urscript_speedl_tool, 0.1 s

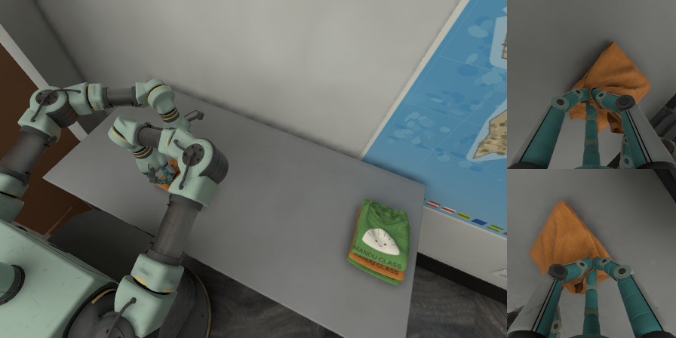R -276 791 455, 23 97 -6, -96 24 14, 1, tips 0 -7 147, 6 4 148, -10 5 145. L -214 791 581, 26 95 -19, 73 -32 -60, 2, tips 0 8 147, 7 -5 148, -10 -6 145. Base. Camera 888, 2 85 53, 100 -3 0

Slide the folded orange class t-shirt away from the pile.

speedl(in_tool([-0.014, 0.076, 0.046, 0.39, 0.11, -0.01]), a=5) # right
rq_move(209) # right
set_thumb([0.000, 0.000, 0.000]) # right
set_index([0.000, 0.000, 0.000]) # right
set_middle([0.000, 0.000, 0.000]) # right
speedl(in_tool([-0.017, -0.069, 0.044, -0.52, 0.13, 0.03]), a=5) # left
rq_move(208) # left
set_thumb([0.000, 0.000, 0.000]) # left
set_index([0.000, 0.000, 0.000]) # left
set_middle([0.000, 0.000, 0.000]) # left
set_base([0.000, 0.000, 0.00])
